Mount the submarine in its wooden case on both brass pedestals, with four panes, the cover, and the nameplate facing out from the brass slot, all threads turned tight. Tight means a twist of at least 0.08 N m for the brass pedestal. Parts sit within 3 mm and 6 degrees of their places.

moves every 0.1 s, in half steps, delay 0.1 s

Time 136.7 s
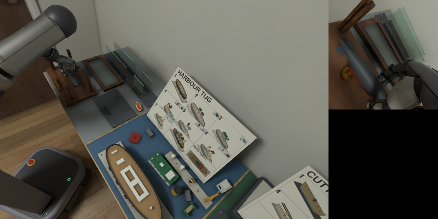C553 R402671425505598483579507560034t512516605i521562606m506562605r492533554e430579386

R497486500i499500500
R497462500
R503430500r500500501
R511400498m499500500e525448453
R540400496501500501500
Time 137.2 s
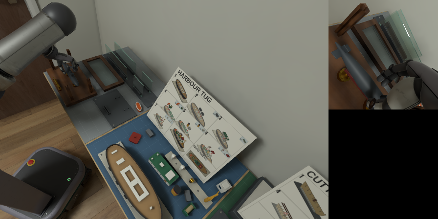C553 R402664426505598483579507560033t513516605i520562606m506562605r492534555e432573382

R578426494504498502500
R612460490507498502500
R632484488508498500500
R638494488508500500500
R639498489508500500500e563526397
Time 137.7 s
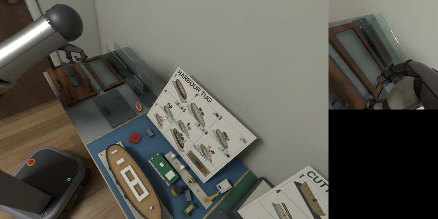C553 R422652424504599487579505561033t513516605i520562606m505562605r492534556e446570362

R639500489508500500500e556534398
R639500489510500499500e547540403
R638500488510500499500
R638498488510500499500
R639500487508500500500
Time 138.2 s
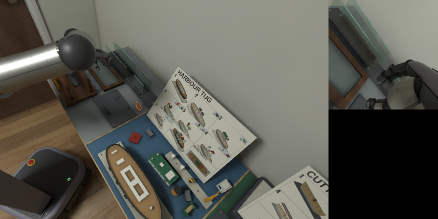C553 R452652422503600493579502562033t513516605i520562606m505562605r492534556e455578342

R641500488508500500500
R639500489508500500500
R639502489510500499500
R618512490510500499500
R582530492
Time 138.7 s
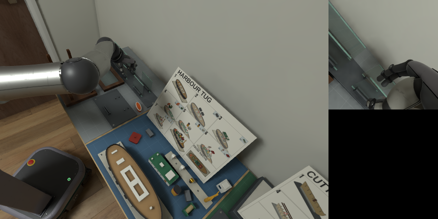C553 R482652420502600500578499562033t513516605i520562606m505562605r492534556e457584333

R544534495
R518524499
hold
hold
hold
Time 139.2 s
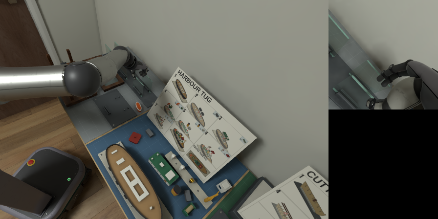C553 R490658419502600502578497562033t513516605i520562606m505562605r492534556e458585335

R496516501t500505500i500494500m500495500
R496534504501498499500
R497548503t500505500i500494500m500495500
R497550503t500501500i500498500m500499500e502518520
R497534500t500506499i500496499m500497499r500500499
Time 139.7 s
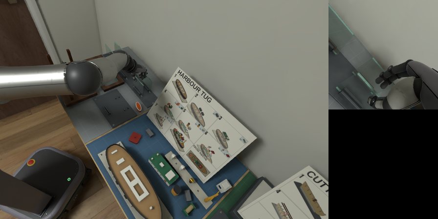C553 R490664419503600502578496563022t513522605i520556606m505557605r492534556e458587337

R497518500t500503500i500499500m500498500r500501500
Rt500505499i500497499m500497499r500500499
Rt500499500i501500500m501500500r500500501
Rt500499500i500501500
hold
Rt500503500i500495500m500496500
Rt500504500i500495500
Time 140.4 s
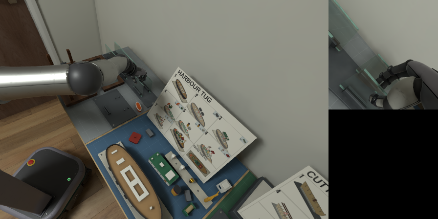C553 R490667420503600503578496563017t513525604i520554605m506555605r492534556e458588338

Ri500495500m500495500
Rt500504500i500495500m500495500r500500499
Ri500495500m500495500
Rt500503500i500494500m500495500
Rt500504500i500495500m500495500
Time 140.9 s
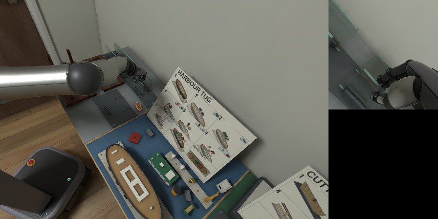C553 R490667420503600503578496563003t513530604i520546606m506547605r492534555e458588338

Rm500496500
Ri499497499m499499499
Rt501508497i498495498m499498498r500500499
Rt501514495i498493497m499495497r500500497
Rt501514494
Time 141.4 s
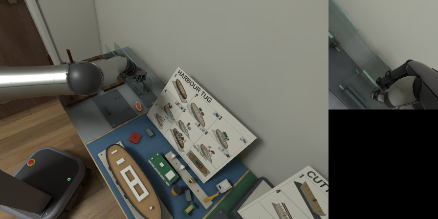C553 R490667419503600503578496563000t513532604i520543606m505544605r492534555e458588338

R497486500i498491497m500494497r500500498
R497464500r500500498
R497432500r500500498
R497402500t501514495r500500498
R497378500
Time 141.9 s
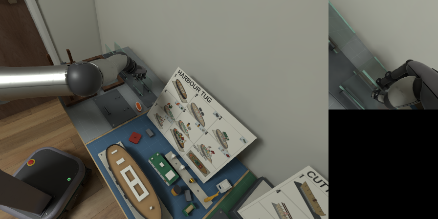C553 R490660420503600503578496562000t513531604i521541605m506543605r492534551e458586335

R497368500i498494498r500500498
R483376496499508499500
R462400488499524499500
R431432481499544499500t503515495r500501499
R405462476499560499500e492470512
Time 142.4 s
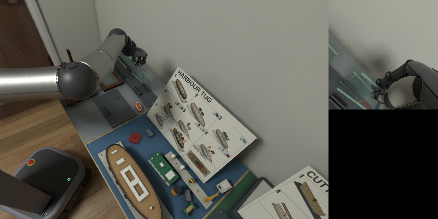C553 R487636419503600502582496556000t512532604i521541605m506543605r492534549e456581329

R387484471499572496500e488462535
R380494469499578496500e483454556
R377500466499580496500r500501499
R376500467499580496500
R376500467499580496500
